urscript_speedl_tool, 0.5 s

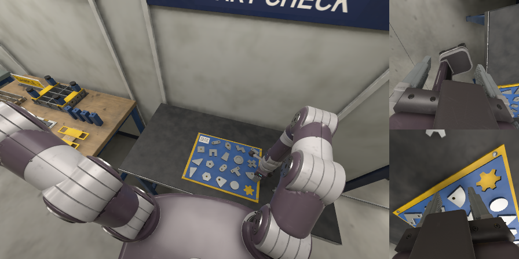R 347 829 302, 1 100 0, -63 1 -78, 57. L -426 690 210, 0 100 0, 65 0 76, 94. Base. Camera 885, 0 80 60, 100 0 0

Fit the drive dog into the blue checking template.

speedl(in_tool([0.224, -0.001, 0.006, 0.01, 0.00, -1.33]), a=5) # right
rq_move(62) # right
speedl(in_tool([-0.002, 0.001, -0.001, 0.00, 0.00, 0.00]), a=5) # left
rq_move(0) # left
set_base([0.000, 0.000, 0.000])
